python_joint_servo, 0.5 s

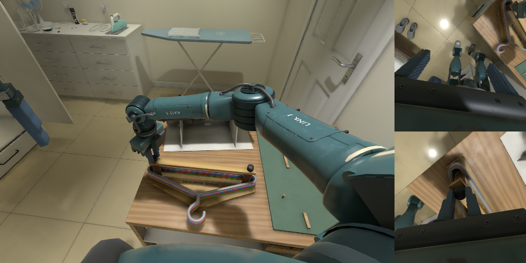R joints 77 12 -95 63 -98 78 15, 541 -58 133, -1 -1 -100, 61 -79 1, 21. L joints 123 44 -96 111 118 -97 67, 380 165 445, 0 0 -100, 0 -100 0, 110. Torso joints 466. Base. Head -24 43. Camera 105 -33 639, 67 -30 -68, -41 -91 0
right.servo_j([1.342, 0.213, -1.657, 1.104, -1.717, 1.367, 0.264])
right.gripper.move(0.021)
left.servo_j([2.142, 0.775, -1.679, 1.941, 2.055, -1.696, 1.175])
left.gripper.move(0.110)
torso.move(0.466)
base.move(0.000, 0.000, 0.000)
head.move(-0.420, 0.752)

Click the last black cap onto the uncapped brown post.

right.servo_j([1.342, 0.215, -1.657, 1.105, -1.718, 1.366, 0.262])
right.gripper.move(0.032)
left.servo_j([2.142, 0.776, -1.679, 1.941, 2.056, -1.697, 1.175])
head.move(-0.418, 0.752)
